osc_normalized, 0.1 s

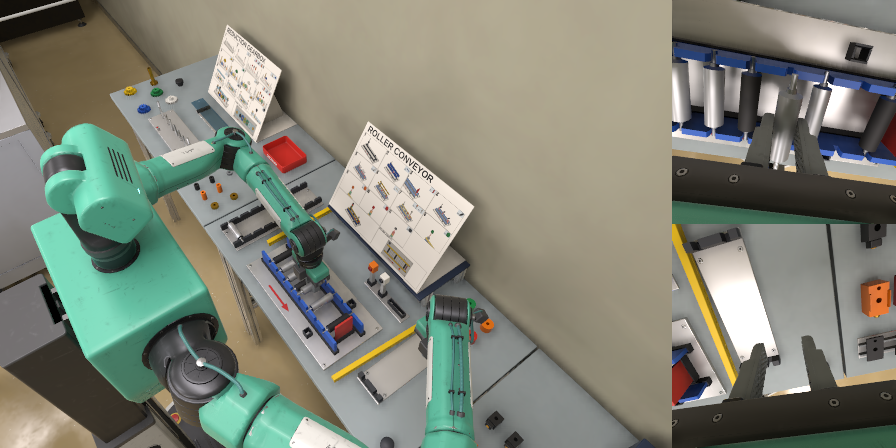R 517 -379 178, -1 -1 -100, -8 -100 1, 36. L 440 1 98, 0 0 -100, -1 -100 0, 21. Base. Camera 79 -618 1217, 37 52 -77, 80 -60 -1

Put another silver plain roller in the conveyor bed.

[0.000, 0.000, 0.000, 0.000, 0.000, 0.000, 0.35, -0.001, 0.004, 0.000, 0.000, 0.000, 0.000, 1.00, 0.000, 0.000, 0.000]
